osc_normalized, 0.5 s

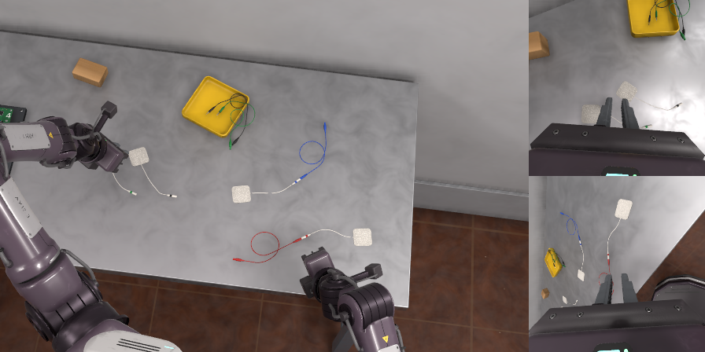R 499 50 92, 27 47 -84, -20 -82 -53, 16. L 371 528 51, 45 6 -89, 14 -99 0, 16. Camera 62 -177 1634, 29 26 -92, 74 -67 4

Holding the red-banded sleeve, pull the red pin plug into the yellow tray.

[-0.058, -0.135, -0.008, -0.282, 0.290, 0.053, 0.71, 0.278, -0.696, 0.088, -0.014, -0.138, -0.183, 0.70]
